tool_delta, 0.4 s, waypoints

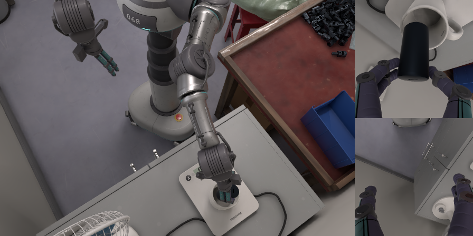R -195 627 385, 0 100 0, 90 0 -44, 83, tips 0 -50 96, 8 49 97, -8 49 97. L 139 776 97, 34 90 -26, 30 16 94, 29, tips 0 20 96, 8 -20 97, -8 -20 97. Camera 966, 0 93 36, 100 0 0

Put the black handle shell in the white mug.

R500500500 L502502507499496503486t500487495i500512497m500511497
